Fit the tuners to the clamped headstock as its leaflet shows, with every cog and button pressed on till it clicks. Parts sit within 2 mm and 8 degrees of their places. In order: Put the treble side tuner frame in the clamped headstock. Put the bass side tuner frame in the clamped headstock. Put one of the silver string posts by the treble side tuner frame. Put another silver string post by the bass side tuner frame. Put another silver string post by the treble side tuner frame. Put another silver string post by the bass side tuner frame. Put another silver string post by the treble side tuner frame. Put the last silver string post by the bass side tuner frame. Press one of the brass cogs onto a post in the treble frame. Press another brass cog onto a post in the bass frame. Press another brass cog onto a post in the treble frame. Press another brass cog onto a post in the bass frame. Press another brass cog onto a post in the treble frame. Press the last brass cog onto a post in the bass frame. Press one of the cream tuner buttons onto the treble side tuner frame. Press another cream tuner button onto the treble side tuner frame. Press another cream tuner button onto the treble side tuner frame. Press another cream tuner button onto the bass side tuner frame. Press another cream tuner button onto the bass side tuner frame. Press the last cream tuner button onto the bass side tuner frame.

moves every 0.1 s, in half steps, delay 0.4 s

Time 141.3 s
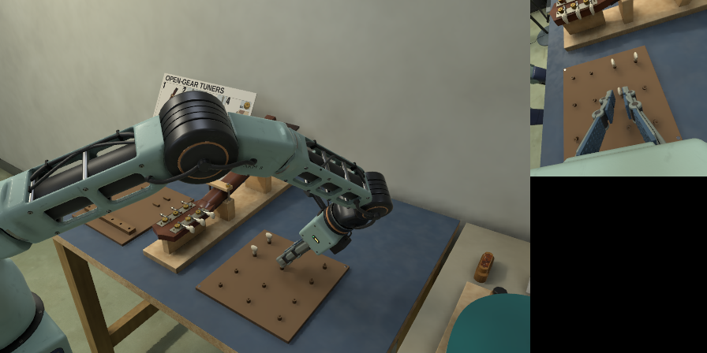C530 R509658433450579536559500581019e477556373

R494510508
R486518513
R483522516
R483518514
R491510509
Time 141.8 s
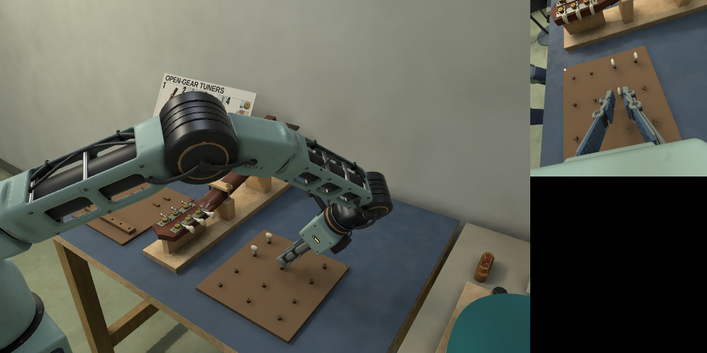C530 R509658433450579536558500581019e477557373

hold
hold
R500500500500500500481
hold
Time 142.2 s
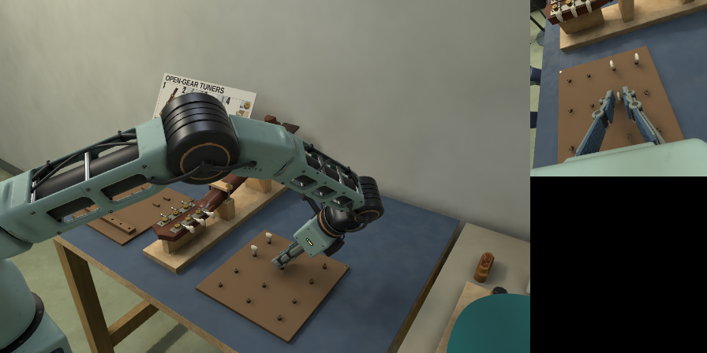C530 R506662436450579536558500581019e477558374

hold
hold
hold
hold
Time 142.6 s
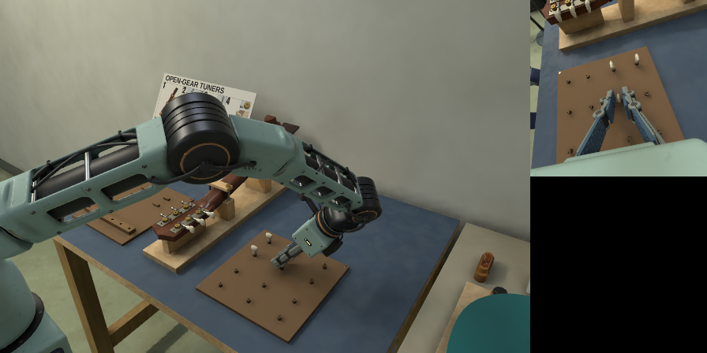C530 R505662437450579536558500581012e477558374

hold
hold
R500482500
R496462503499500497500
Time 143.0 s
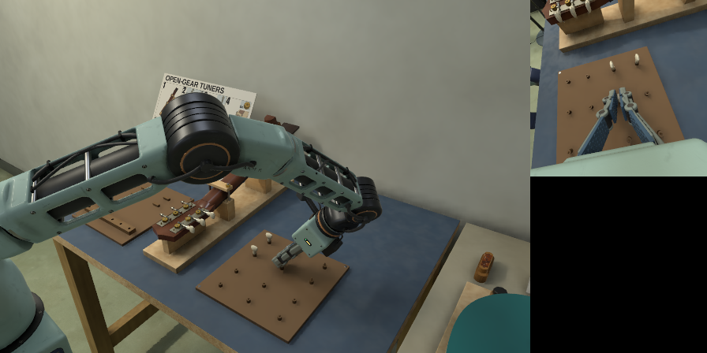C530 R505662437450579536558500581007e477558374

R483444511495500493500
R465434522489498487500
R451432533481498476500
R440434540477500467500
R430436546472500463500
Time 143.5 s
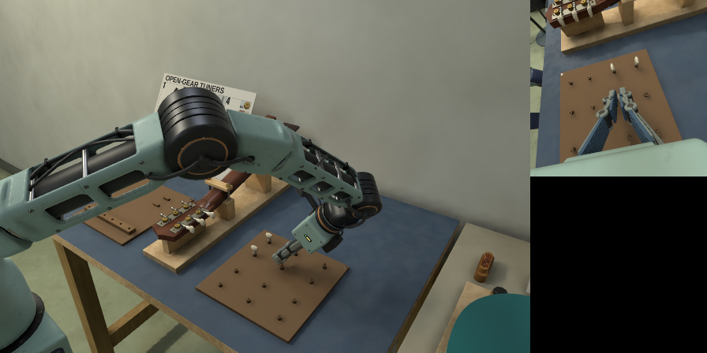C530 R505658437451579536559500581007e476554374

R428446545472500463500
R426456549472500463500
R422462551472500463500
R419468554471500462500
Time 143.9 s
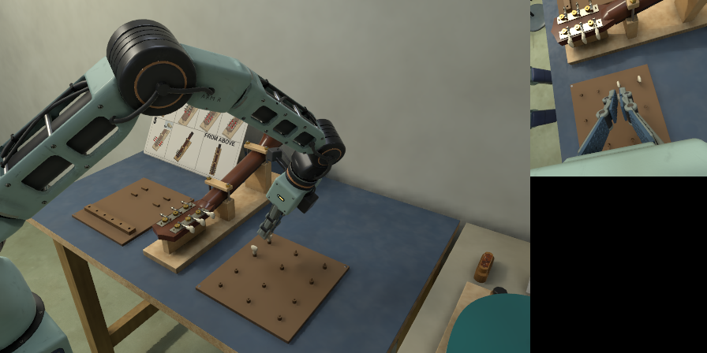C530 R495644444466590525558500581007e461532380

R419478554472500463500
R415488557472502463500
R412498557471502462500
R413508556471500462500
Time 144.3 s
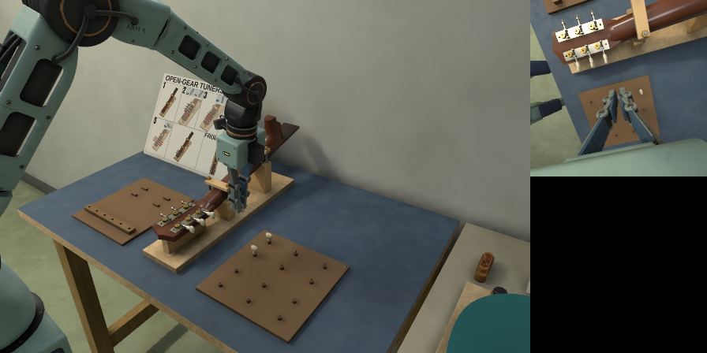C530 R478633454494600505558500581007e436517392

R416518555472500463500
R418528551473500461500
R421538551473500461500
R423550550472500463500
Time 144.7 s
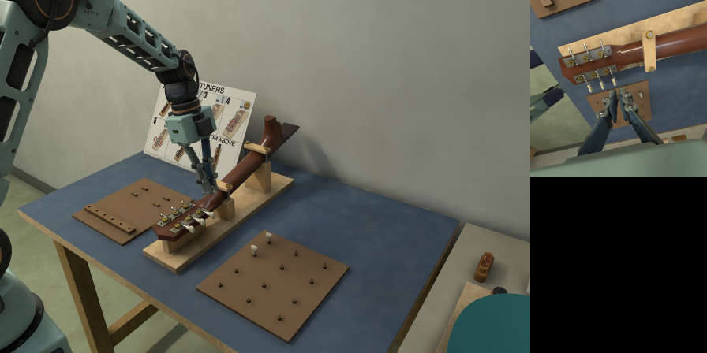C530 R460630466523596483559500581007e418517407

R434560542475500466500
R454562527482500474500
R476554510490500485500
R500534496497500494500
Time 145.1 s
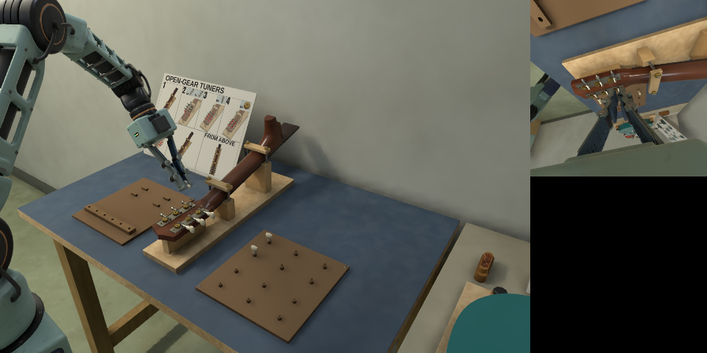C530 R442635478549580465558500581007e402533428

R515516490
R512506490
R505502496499500502500
hold
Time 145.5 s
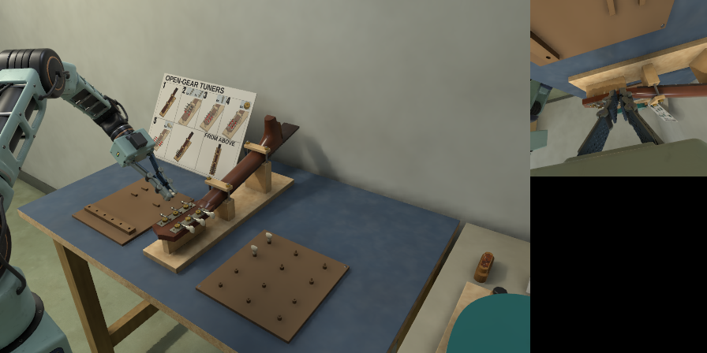C530 R432647485564562454559500581007e390556443

hold
hold
hold
hold
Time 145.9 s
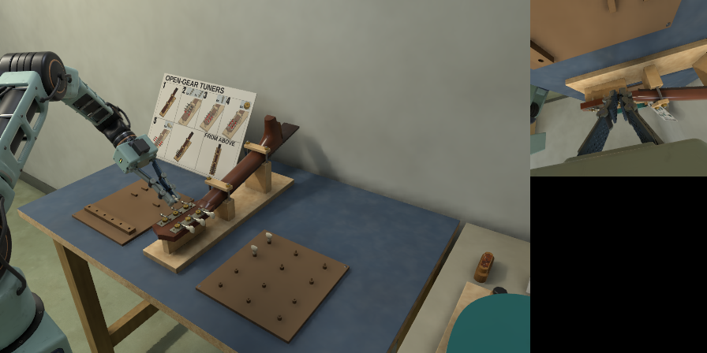C530 R434650483564562454558500581007e391556443

R507498495
R515498490
R516498491
R513500493
R511500492
R508500493
R506498497
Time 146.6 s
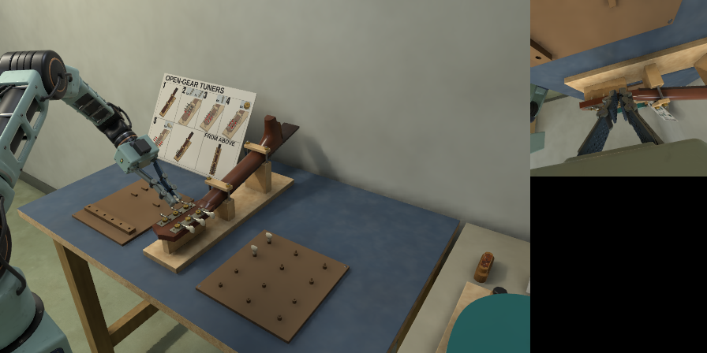C530 R435649482564561454558500581007e391555442

hold
hold
R501500498
R500500500498500499515
